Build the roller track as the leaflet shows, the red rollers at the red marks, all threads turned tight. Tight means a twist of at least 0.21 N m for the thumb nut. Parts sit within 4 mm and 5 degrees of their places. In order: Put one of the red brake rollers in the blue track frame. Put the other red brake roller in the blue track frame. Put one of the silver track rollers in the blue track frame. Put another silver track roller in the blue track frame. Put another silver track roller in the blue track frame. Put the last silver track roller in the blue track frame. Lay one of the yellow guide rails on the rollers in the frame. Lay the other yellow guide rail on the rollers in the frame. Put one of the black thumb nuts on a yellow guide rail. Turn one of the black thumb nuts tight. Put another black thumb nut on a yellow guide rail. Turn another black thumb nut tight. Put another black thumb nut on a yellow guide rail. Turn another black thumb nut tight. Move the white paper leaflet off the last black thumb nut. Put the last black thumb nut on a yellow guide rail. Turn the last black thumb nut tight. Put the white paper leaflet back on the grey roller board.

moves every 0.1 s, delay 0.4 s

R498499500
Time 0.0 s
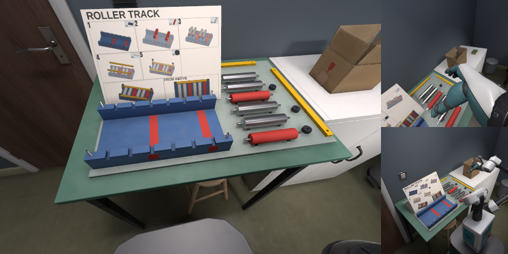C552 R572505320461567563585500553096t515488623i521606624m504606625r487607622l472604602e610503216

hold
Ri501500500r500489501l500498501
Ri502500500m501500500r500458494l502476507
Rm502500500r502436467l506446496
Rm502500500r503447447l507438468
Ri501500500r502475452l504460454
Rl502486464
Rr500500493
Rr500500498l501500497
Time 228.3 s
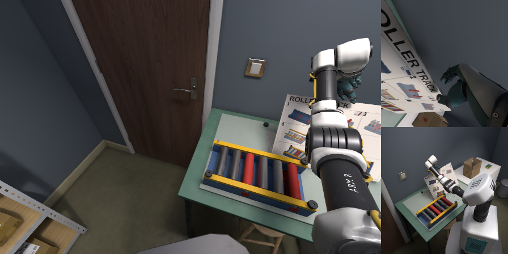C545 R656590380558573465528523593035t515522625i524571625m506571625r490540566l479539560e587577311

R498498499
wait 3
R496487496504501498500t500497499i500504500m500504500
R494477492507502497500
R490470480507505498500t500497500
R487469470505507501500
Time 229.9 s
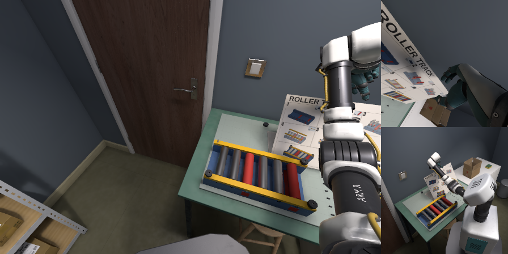C545 R649577368553578466538514591042t515518625i524575625m506575625r490540566l479539560e594582304

B499498513
B497496527
B495495541
B494493553
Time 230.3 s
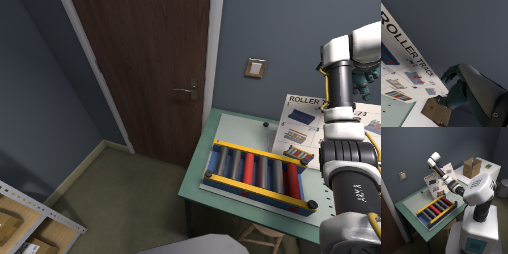C545 R649576368552578466539514591042t515518625i524575625m506575625r490540566l479539560e594582304

B494491562
B493490570
B492490575
B492490576
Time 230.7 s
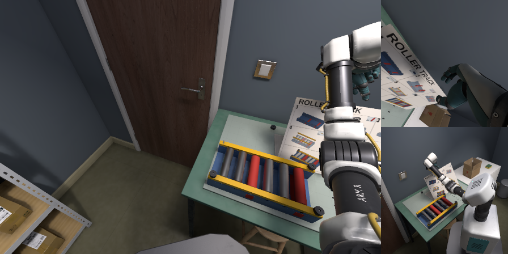C545 R649577368552578466539514591042t515518625i524575625m506575625r490540566l479539560e594582304

B492490575
B493491571
B494491564
B495492555
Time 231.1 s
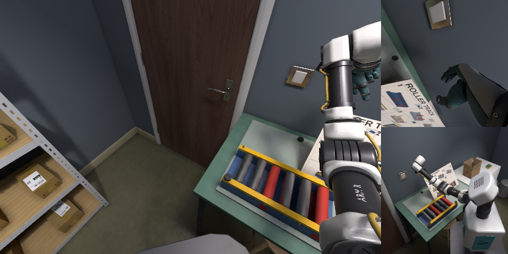C545 R649577368552578466539514591042t515518625i524575625m506575625r490540566l479539560e594582304

B495494544
B496497530
B498498515
hold
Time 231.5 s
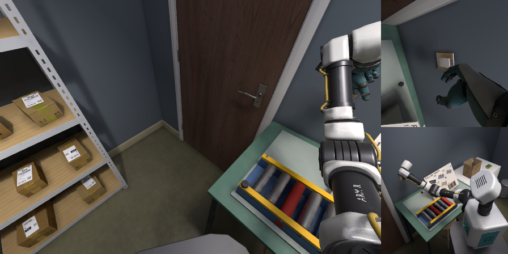C545 R649576368552578466539514591042t515518625i524575625m506575625r490540566l479539560e594582304

hold
hold
hold
hold
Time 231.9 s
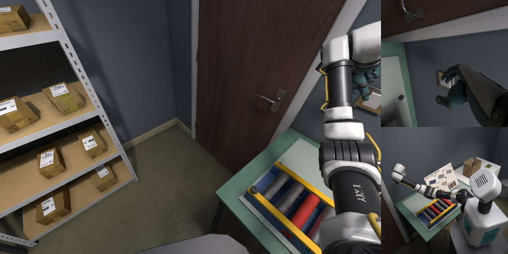C545 R648577368552578465539514591042t515518625i524575625m506575625r490540566l479539560e593582304

hold
R502511494501507502500
R505525490503514503500
R508534487504518503500
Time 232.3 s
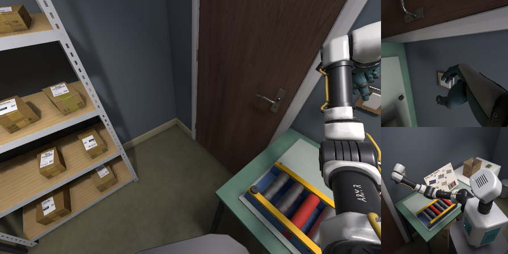C545 R649576368552578466539514591042t515518625i524575625m506575625r490540566l479539560e594582304

R509535485504519503500
R511535483504519503500
R512535482504520503500
R514534482505520502500
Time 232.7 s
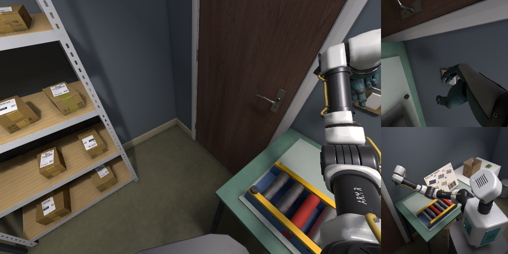C545 R650584366546580461550513586042t515518625i524575625m506575625r490540566l479539560e595584302

R516535482506520501500
R518534481507519501500
R519533480507519501500
R519531481508518501500
